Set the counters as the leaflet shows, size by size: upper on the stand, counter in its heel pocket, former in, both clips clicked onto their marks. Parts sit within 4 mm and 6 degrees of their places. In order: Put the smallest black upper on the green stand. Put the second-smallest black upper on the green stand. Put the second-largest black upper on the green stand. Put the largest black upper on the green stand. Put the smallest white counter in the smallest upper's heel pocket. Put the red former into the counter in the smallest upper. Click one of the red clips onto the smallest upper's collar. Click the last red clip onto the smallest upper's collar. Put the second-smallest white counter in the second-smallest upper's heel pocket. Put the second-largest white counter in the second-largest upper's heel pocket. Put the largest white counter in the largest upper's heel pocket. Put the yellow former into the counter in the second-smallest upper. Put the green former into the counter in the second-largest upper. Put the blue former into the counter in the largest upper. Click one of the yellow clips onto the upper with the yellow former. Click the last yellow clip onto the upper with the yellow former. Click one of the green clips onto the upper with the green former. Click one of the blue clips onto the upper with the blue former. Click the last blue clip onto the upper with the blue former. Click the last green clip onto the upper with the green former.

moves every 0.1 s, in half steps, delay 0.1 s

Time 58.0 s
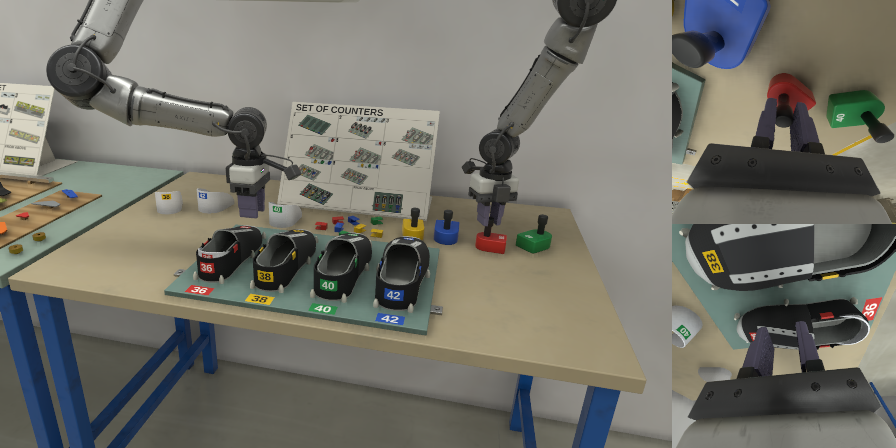C523 R458603515500600500478500402030e380538513 L589616533500600500598500519020e612493514

R563506591
R564510590
R563512591500502500500 L500498500
R563516591e567530548 L500490500
R561520590e569526546 L500480500
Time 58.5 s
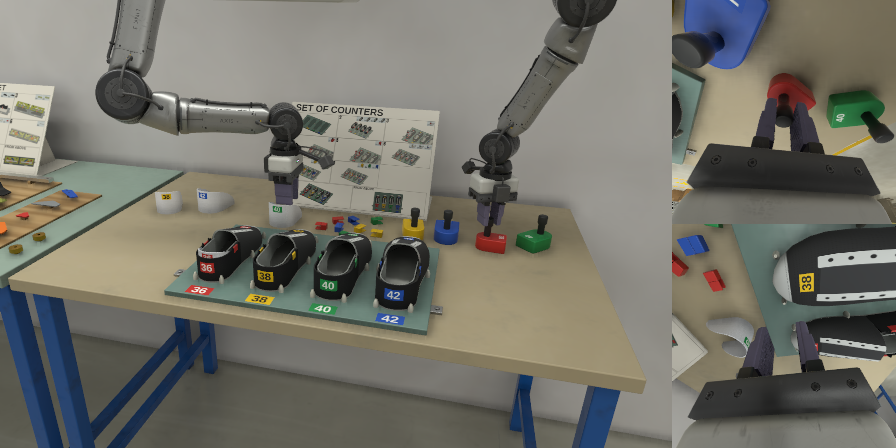C523 R474606539500600500476500403030e397548526 L589616533500600500598500519020e612493514

R560530583 L503468500
R554540575 L503460500
R535548549 L500460500
R515548521 L499468498
R500532503 L499482498
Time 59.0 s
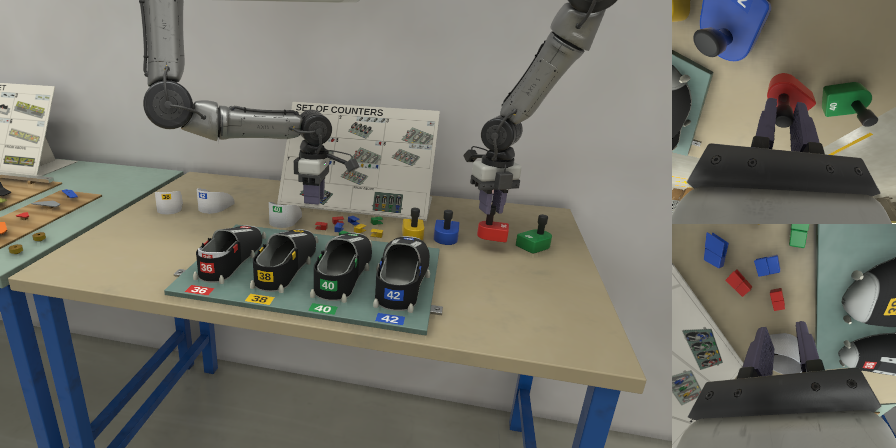C523 R487614557500600500476500403030e409552536 L590608533500600500598500519020e614486512

hold
L498498501
R500500500
L496496498
L478480493500496500500
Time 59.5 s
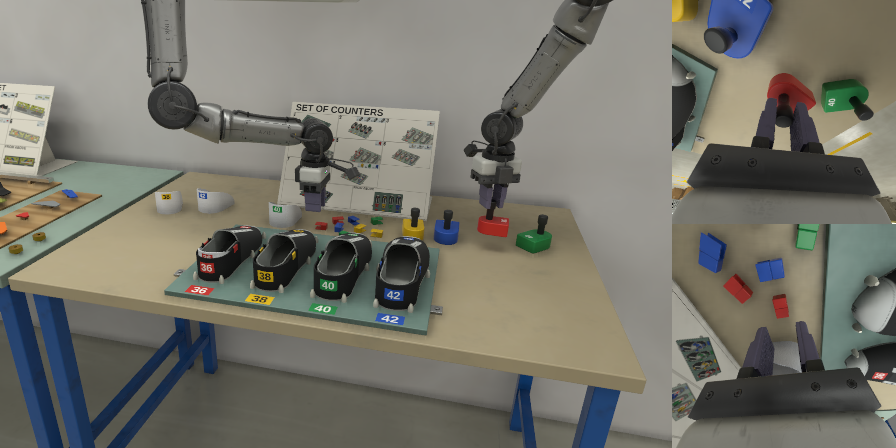C523 R487618557500600500476500403030e410552538 L589605533500600500598500519020e614484512

L453464488500492500500
L425460480500488500500
L407466475500484500500
L396474471500482500500
L393478471500480500500
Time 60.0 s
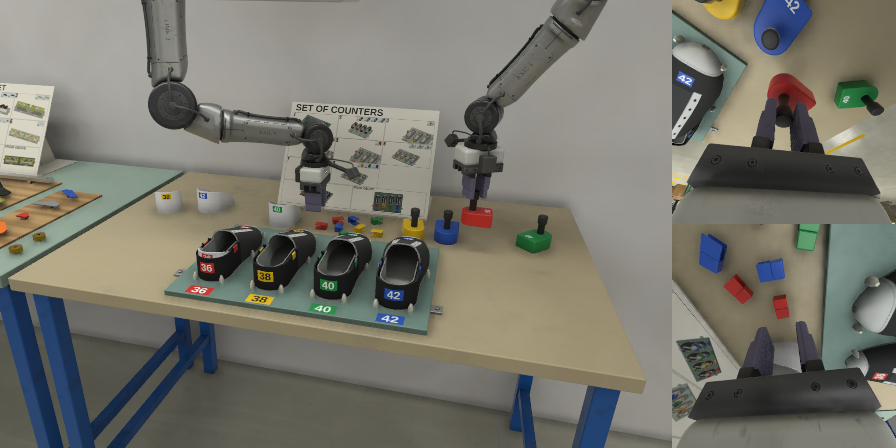C523 R487618557500600500476500403030e410552538 L572597528501600500596499529020e614484510

L393482474500474500500
L394482472498470501500
L393484471500466503500
L393486471501464502500
L393488471500460500500
